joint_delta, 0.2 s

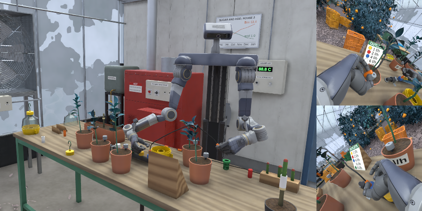R joints 33 24 16 44 67 -89 -35, 491 -268 102, 2 95 -32, 100 -2 0, 13, tips 17 27 107, 17 67 108, 6 43 74, -10 40 66, -21 39 60. L joints 25 14 -5 77 70 -77 -10, 506 137 184, -8 -89 -44, -100 9 0, 1, tips 16 -36 105, 19 -57 108, 6 -45 63, -10 -43 56, -22 -42 50. Torso joints 763. Base. Camera 1804 373 624, -90 -40 -18, -41 91 3

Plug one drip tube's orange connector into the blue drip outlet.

R491475497580493494538501t500499500i500500500m500500500r500500500l500500499 L500500500500501499499499t503477486i506523481m500500500r500499499l500500500 B500500500
